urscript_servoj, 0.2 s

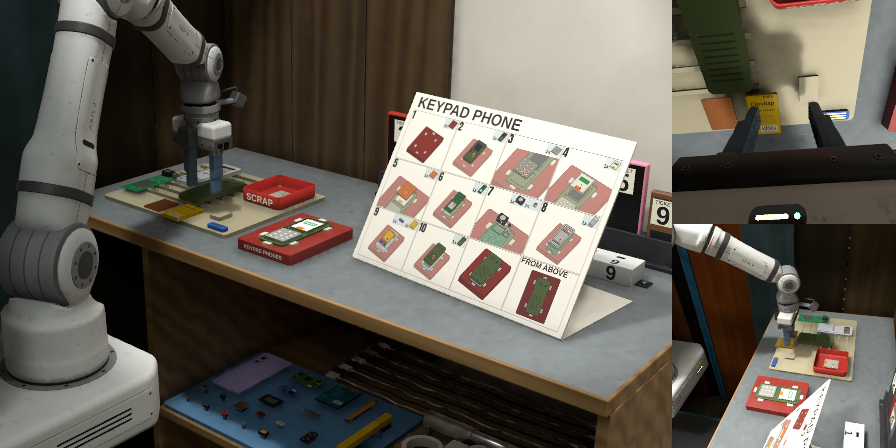R joints -21 21 103 0 56 22, 529 184 70, -1 -1 -100, -1 -100 1, 53. Torso joints 345. Camera -701 -1145 665, 72 59 -35, 64 -77 1
servoj([-0.3748, 0.3719, 1.8054, -0.0023, 0.9738, 0.3831])
rq_move(132)
set_torso([0.345])

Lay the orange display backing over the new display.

servoj([-0.4701, 0.3920, 1.7747, 0.0010, 0.9759, 0.4856])
